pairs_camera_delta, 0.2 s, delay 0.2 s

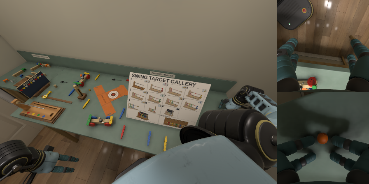R 581 141 697, -6 62 79, -47 68 -57, 25, tips 19 -21 108, 19 21 108, -19 21 109, -19 -21 109. L -346 318 438, 0 64 77, -100 -4 4, 105, tips 19 63 131, 19 -59 133, -19 -63 131, -19 64 131. Base. Head -32 50. Camera 617, 0 -64 -77

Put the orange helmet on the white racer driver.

R: position x=+0 y=+3 z=+2 rotation rx=-0.1 ry=-0.3 rz=+0.3 grip=-11 thumb thumb_x=+0 thumb_y=+5 thumb_z=+1 index index_x=+0 index_y=-6 index_z=+1 middle middle_x=+0 middle_y=-7 middle_z=+0 ring ring_x=+0 ring_y=+7 ring_z=+0 | L: position x=+1 y=-1 z=+0 rotation rx=-0.1 ry=-0.1 rz=+0.0 index index_x=+0 index_y=+0 index_z=-1 middle middle_x=+0 middle_y=+0 middle_z=+0 ring ring_x=+0 ring_y=+1 ring_z=+0 | base forward=+0 left=+0 turn_left=+0.0
